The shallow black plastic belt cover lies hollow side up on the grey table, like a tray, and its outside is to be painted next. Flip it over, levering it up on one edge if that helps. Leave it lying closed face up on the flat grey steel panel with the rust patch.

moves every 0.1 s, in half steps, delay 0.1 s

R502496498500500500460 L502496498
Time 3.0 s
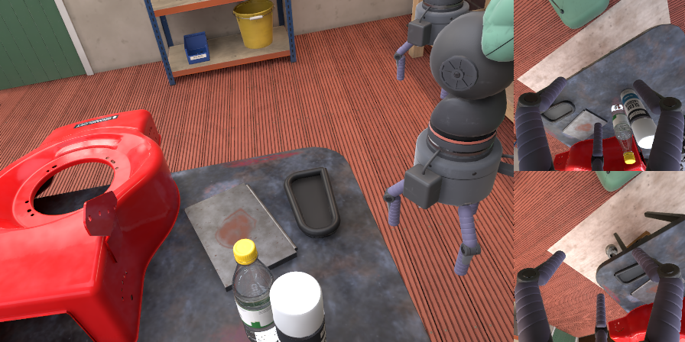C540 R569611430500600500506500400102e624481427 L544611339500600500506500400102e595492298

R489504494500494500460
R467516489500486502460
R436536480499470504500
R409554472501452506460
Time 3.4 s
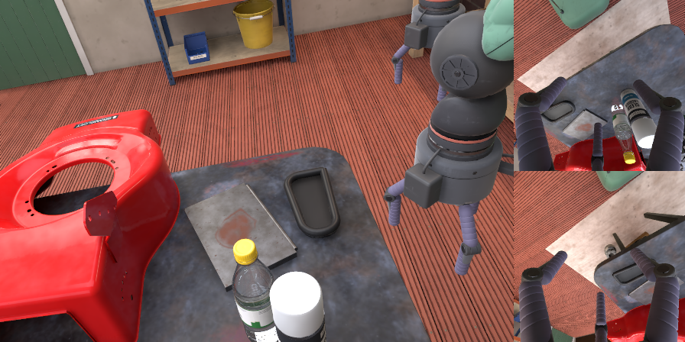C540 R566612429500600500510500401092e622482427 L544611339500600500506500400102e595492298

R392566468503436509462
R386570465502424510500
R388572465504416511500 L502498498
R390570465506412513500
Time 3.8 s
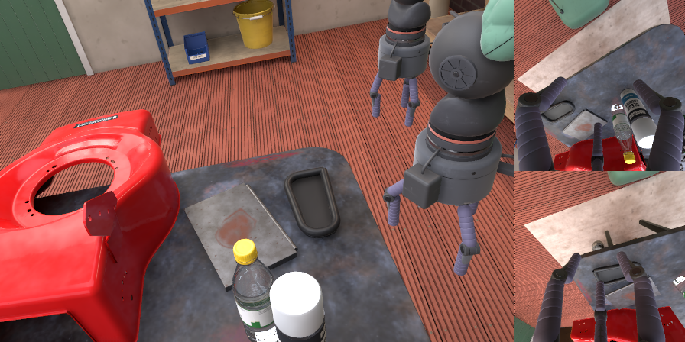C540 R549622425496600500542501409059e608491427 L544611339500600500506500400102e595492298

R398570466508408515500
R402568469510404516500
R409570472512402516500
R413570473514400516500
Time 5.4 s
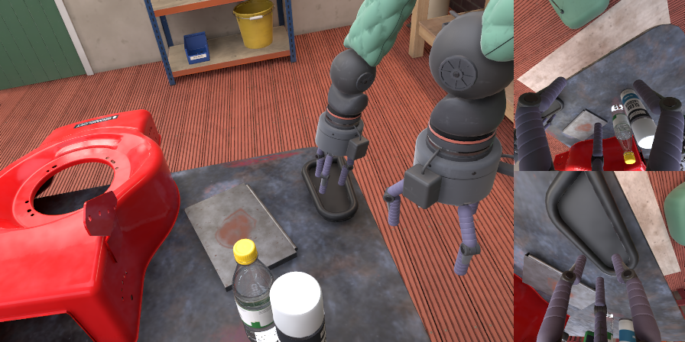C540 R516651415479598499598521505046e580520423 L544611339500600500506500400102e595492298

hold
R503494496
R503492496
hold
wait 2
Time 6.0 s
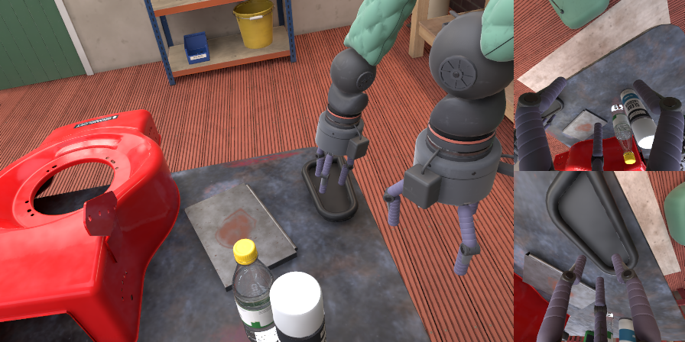C540 R517651414479598499598521505046e581520423 L544611339500600500506500400102e595492298

R520496513
R538500530
R556510547
R561524554500502500500
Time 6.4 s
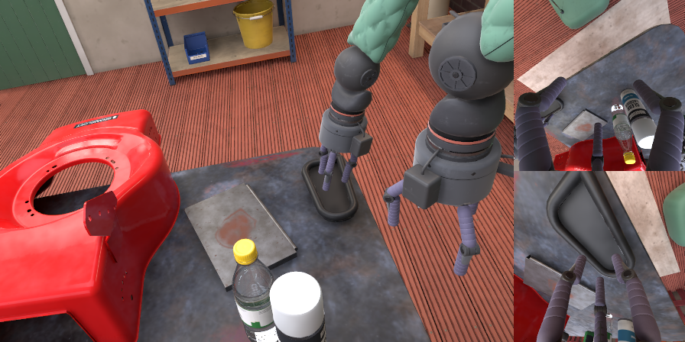C540 R519651417479598499598521505046e582519424 L544611339500600500506500400102e595492298

R550540544
R533550525
R517546511500500500500
R508538501
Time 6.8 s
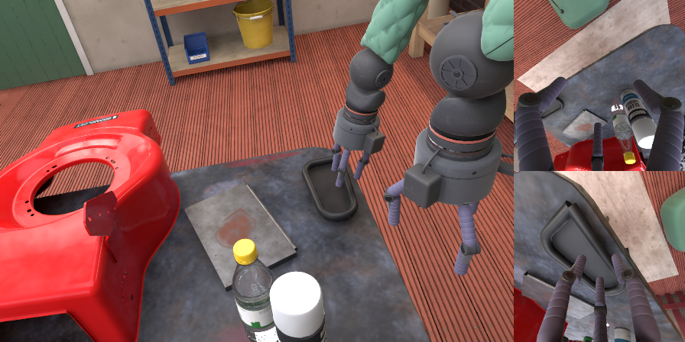C540 R526657424479598499598521504046e584522429 L544611339500600500506500400102e595492298

R504522501
hold
hold
R502498498
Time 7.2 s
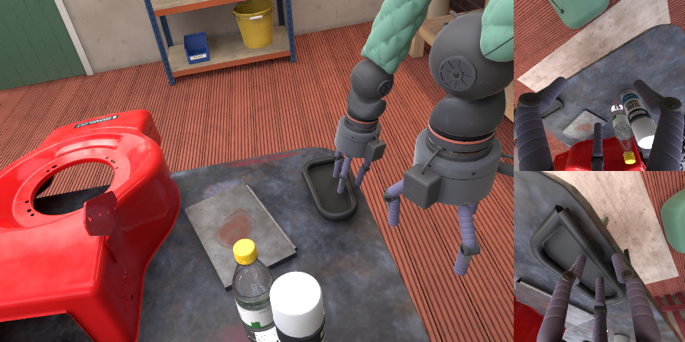C540 R527661424479598499598521504046e584526430 L544611339500600500506500400102e595492298

hold
hold
R502496498500500500477
hold
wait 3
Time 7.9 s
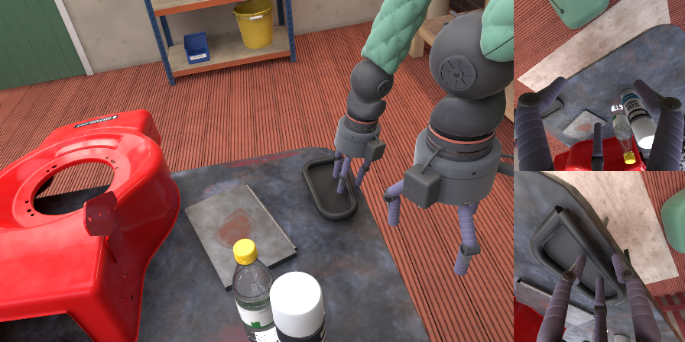C540 R527662424479598499598521504043e584526430 L544611339500600500506500400102e595492298

hold
hold
hold
R501488496500500502494
R497472495500502502500
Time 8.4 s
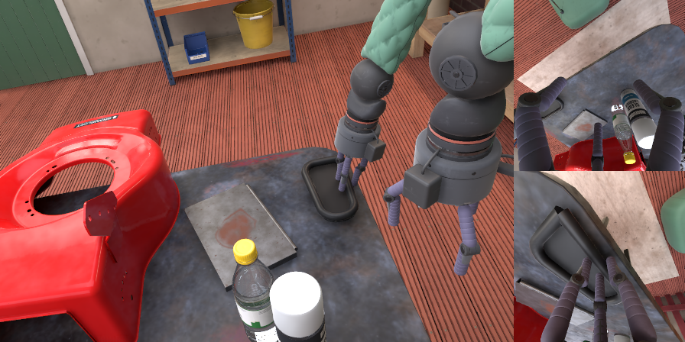C540 R527662424479598499598521504027e584526430 L544611339500600500506500400102e595492298

R487450492496516501500
R475428488490536500500
R464416481482558497500
R453414475473572494500
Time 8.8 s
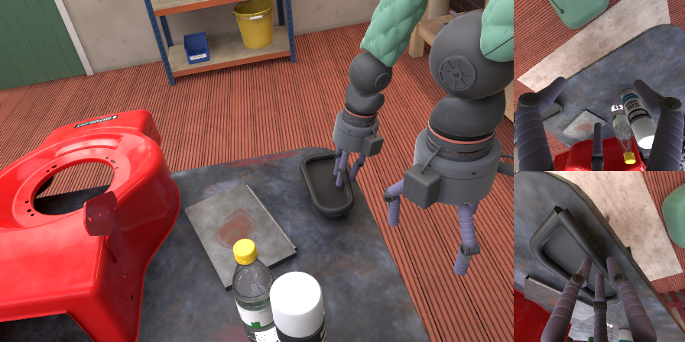C540 R525656424479598499598521497027e584522429 L544611339500600500506500400102e595492298

R446420472465578493500
R442426469458580494500
R440434467453580493500
R439440464446578494500
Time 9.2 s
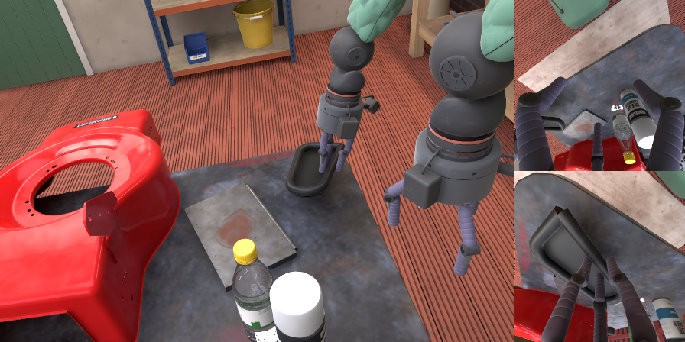C540 R517644420481598491589514456027e584516427 L544611339500600500506500400102e595492298

R435446464440576495500
R435452464436574494500
R432456466434572496500
R432462468430570496500
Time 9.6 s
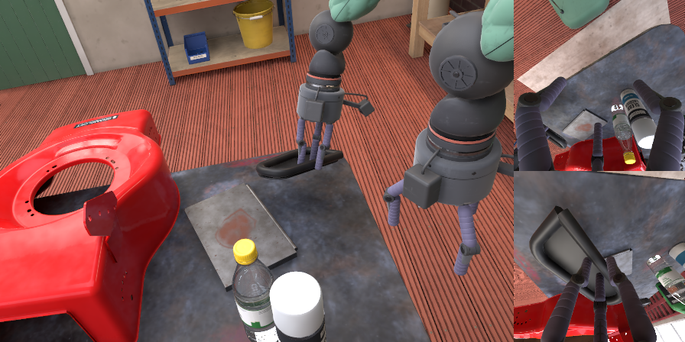C540 R507636414477593471563492423027e584517428 L544611339500600500506500400102e595492298

R432466466428568497500
R430470467424566497500
R430476467421562498500
R430482469419560500500
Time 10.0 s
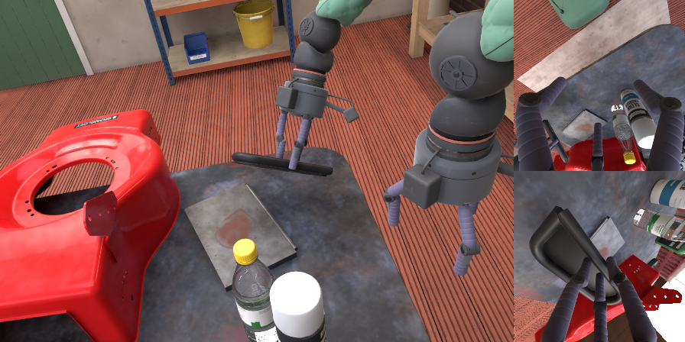C540 R497631409465579449531458414027e582523431 L544611339500600500506500400102e595492298

R430486469419560500500
R429492471417558502500
R429496471417556502500
R431506472417556504500
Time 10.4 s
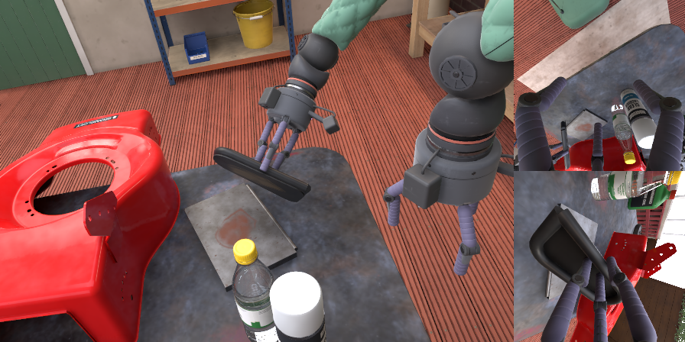C540 R484629403444550433503421439027e579538432 L544611339500600500506500400102e595492298

R431512473419556504500
R431520473418556506500
R433530474422556509500
R435542476426556511500
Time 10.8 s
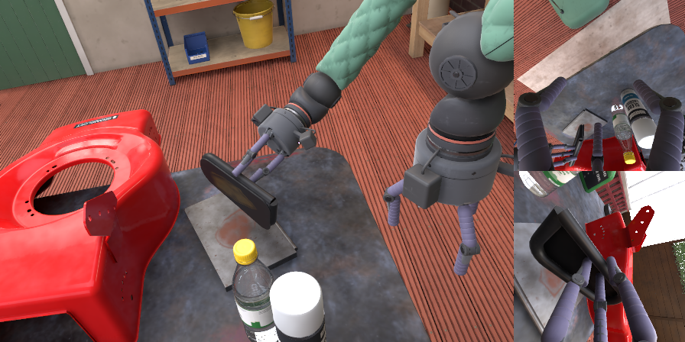C540 R473630400427523436492404474027e576550430 L544611339500600500506500400102e595492298

R444548480439550513500
R458552484457538514500
R474546486476526513500
R487538490
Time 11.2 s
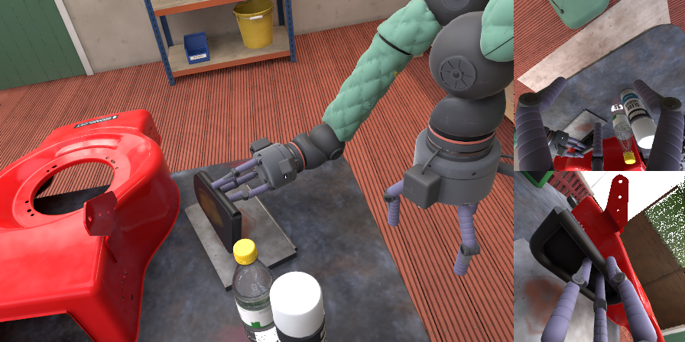C540 R463637397411498454496401511027e573569421 L544611339500600500506500400102e595492298

R497528493
hold
R503504496500502502500
hold
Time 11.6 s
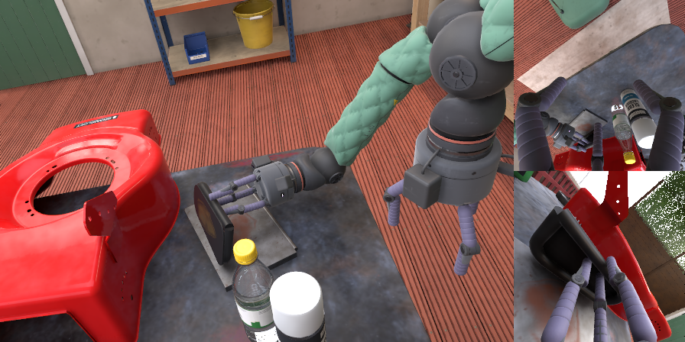C540 R461643396409493460500401516027e573579417 L544611339500600500506500400102e595492298

hold
hold
R502496498
R502496498500500500540
R502496498500500500540
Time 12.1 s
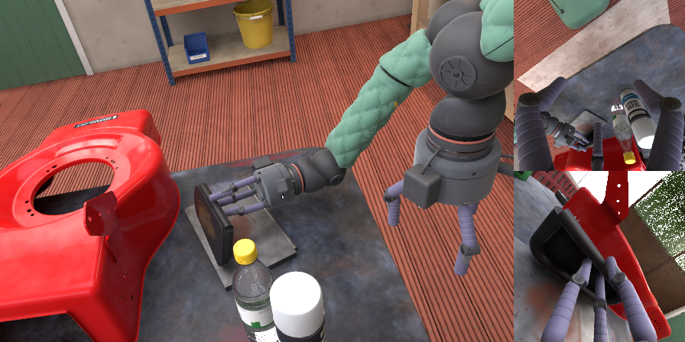C540 R461643395409493460501401516027e573579416 L544611339500600500506500400102e595492298

R502496498500500500540
R502496498500500500540
R502496498500500500535
hold
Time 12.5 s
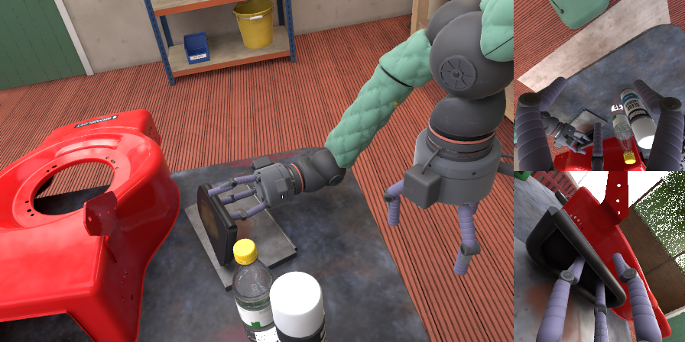C540 R461643396409493460501401516059e573579416 L544611339500600500506500400102e595492298

hold
hold
R504494499505496495500
R506494499511492483500
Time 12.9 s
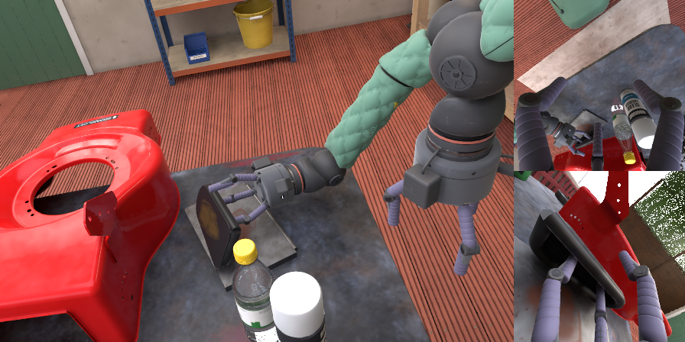C540 R461643396409493460501401516068e573580416 L544611339500600500506500400102e595492298

R510494501516490472500
R514496502519488464500
R518502503522488461500
R522510503524488459500
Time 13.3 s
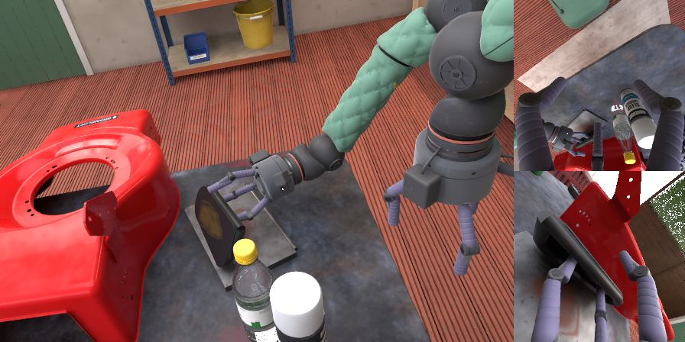C540 R462643396411509456487401507068e573571419 L544611339500600500506500400102e595492298

R525518506527488457500
R527524506527490457500
R529528506526490459500
R529532506528490460500
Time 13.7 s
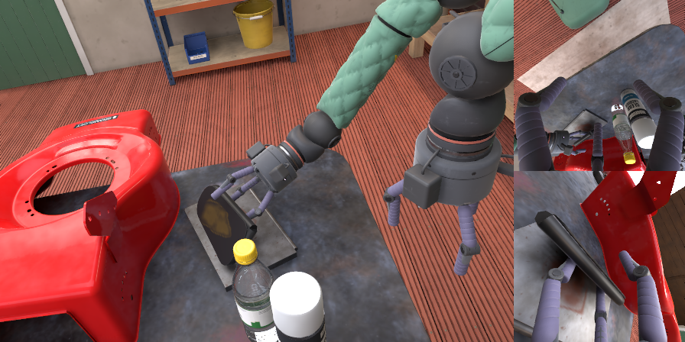C540 R466647397418534453465407493068e572559422 L544611339500600500506500400102e595492298

R527534506528490460500
R523532506528492460500
R521528507528494460500
R519520505526496461500
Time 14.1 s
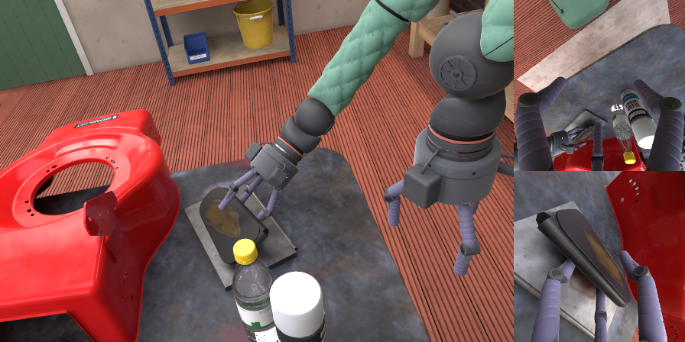C540 R470653398431557456447418477068e572553422 L544611339500600500506500400102e595492298

R517510507525496465500
R517504509523498469500
R519502509520498473500
R521500509517498478500
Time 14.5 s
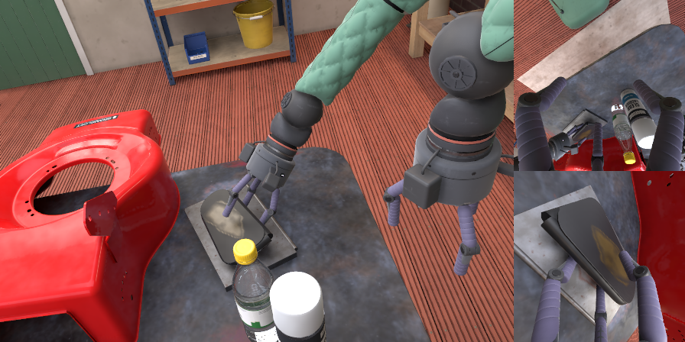C540 R472655399444574463434433466068e570549419 L544611339500600500506500400102e595492298

R523498511515500484500
R525498512
R525496512505500495500
R525496512
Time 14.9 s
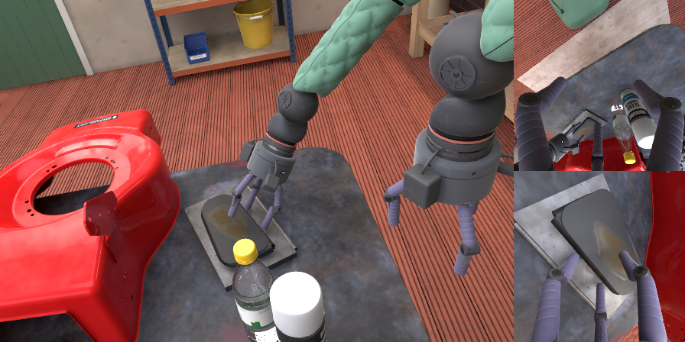C540 R475656401451581469428442461068e569546418 L544611339500600500506500400102e595492298

R528496512
R530494515
R528492512
hold
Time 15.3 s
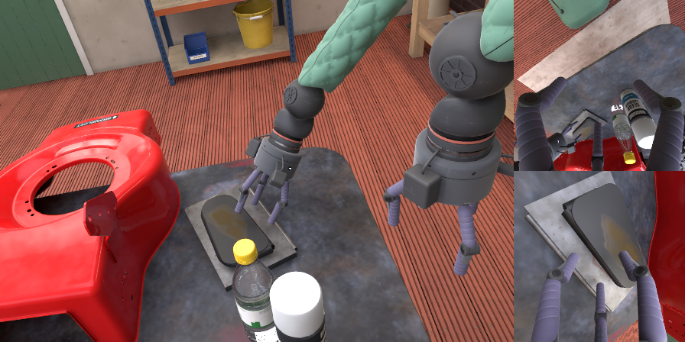C540 R479655403451582469428442461068e570543420 L544611339500600500506500400102e595492298

hold
hold
hold
R513476506500500500534
R523454511
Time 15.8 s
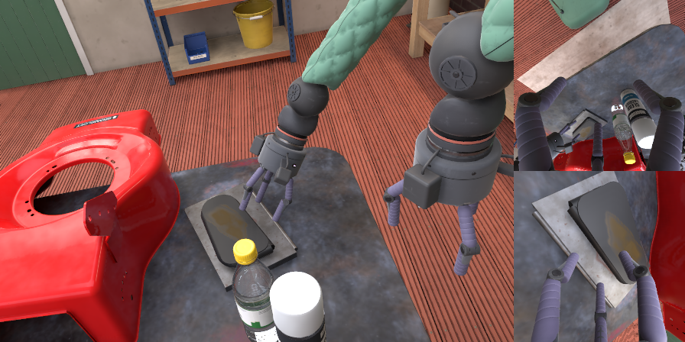C540 R480655404451582469428443461068e571542422 L544611339500600500506500400102e595492298

R535426521
R545412525
R551406526
R549408526
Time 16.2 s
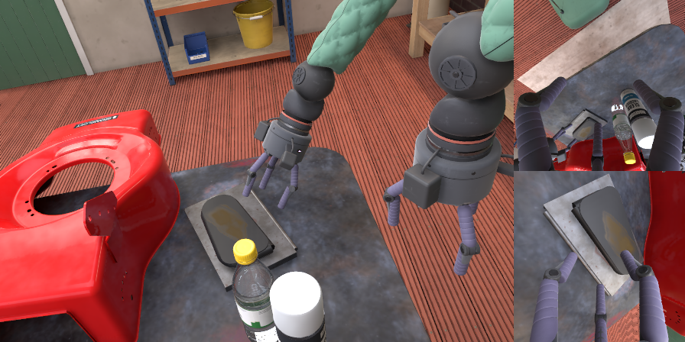C540 R484647407451582469428442461080e575533424 L544611339500600500506500400102e595492298

R541420520
R532438517
R523460509
hold
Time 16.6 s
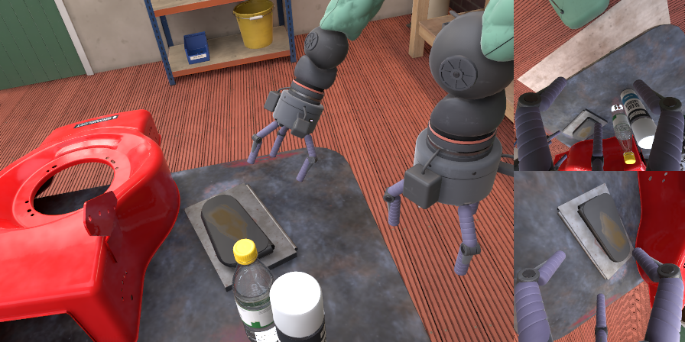C540 R491634411451582469428442461102e581520427 L544611339500600500506500400102e595492298

hold
hold
R502496498
hold
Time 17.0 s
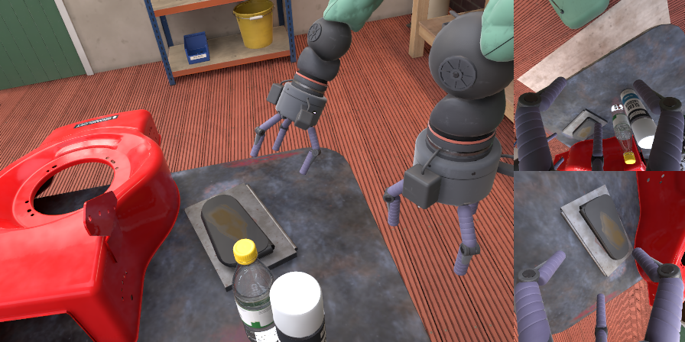C540 R492632412451582469428443461102e582518428 L544611339500600500506500400102e595492298

hold
hold
hold
hold
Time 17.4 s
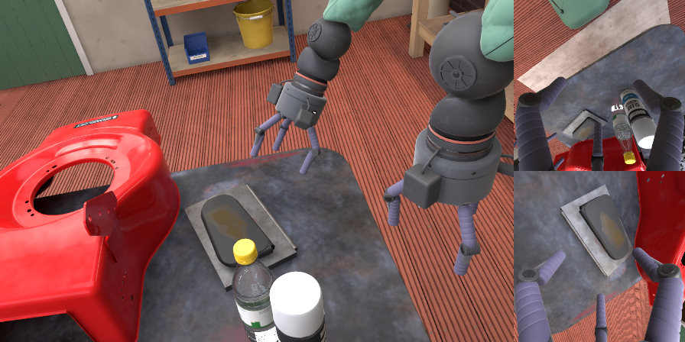C540 R492632412451582469428443461102e582518428 L544611339500600500506500400102e595492298

hold
hold
hold
hold
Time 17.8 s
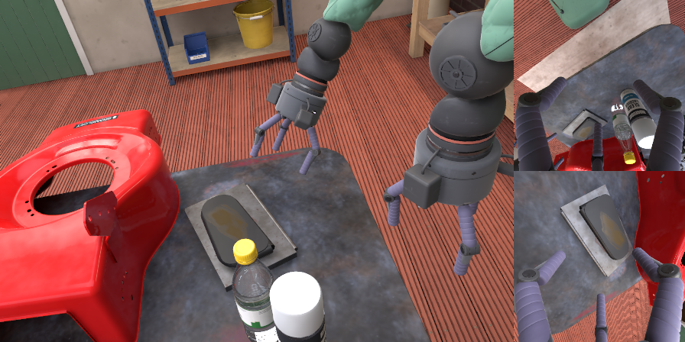C540 R492632412451582469428443461102e582518428 L544611339500600500506500400102e595492298

done
